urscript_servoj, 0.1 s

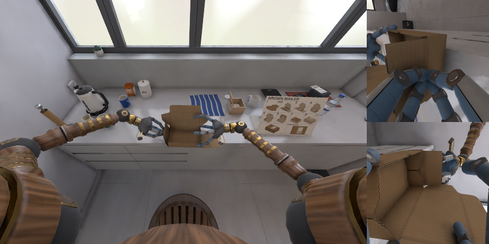R joints 74 48 -105 94 130 -58 -49, 591 -96 127, 4 98 -17, 70 10 71, 182, tips 0 -113 176, 88 0 179, 0 89 179, -104 13 179. L joints 64 72 -113 99 122 -47 -36, 599 149 86, -4 -79 -61, -69 47 -56, 2, tips 0 11 180, 12 0 180, 0 -11 180, -11 -1 180. Torso joints 390. Base. Head 0 52. Camera 110 1 828, 62 0 -79, 0 -100 0
servoj([1.2935, 0.8449, -1.8288, 1.6487, 2.2715, -1.0076, -0.8573]) # right
rq_move(17) # right
set_thumb([0.000, -0.113, 0.176]) # right
set_index([0.088, 0.000, 0.179]) # right
set_middle([0.000, 0.089, 0.179]) # right
set_ring([-0.104, 0.013, 0.179]) # right
servoj([1.1253, 1.2482, -1.9786, 1.7289, 2.1315, -0.8283, -0.6244]) # left
rq_move(252) # left
set_thumb([0.000, 0.011, 0.180]) # left
set_index([0.012, 0.000, 0.180]) # left
set_middle([0.000, -0.011, 0.180]) # left
set_ring([-0.011, -0.001, 0.180]) # left
set_torso([0.390])
set_base([0.000, 0.000, 0.0000])
set_head([-0.0005, 0.9002])

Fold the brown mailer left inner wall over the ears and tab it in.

servoj([1.2910, 0.8364, -1.8235, 1.6356, 2.2704, -1.0190, -0.8832]) # right
rq_move(37) # right
set_thumb([0.000, -0.091, 0.182]) # right
set_middle([0.000, 0.090, 0.179]) # right
set_ring([-0.071, -0.028, 0.182]) # right
servoj([1.1136, 1.2444, -1.9664, 1.7534, 2.1361, -0.8111, -0.6003]) # left
rq_move(255) # left
set_thumb([0.000, 0.006, 0.177]) # left
set_index([0.004, 0.000, 0.176]) # left
set_middle([0.000, -0.004, 0.177]) # left
set_ring([-0.004, -0.001, 0.176]) # left
set_base([0.000, 0.000, -0.0003])
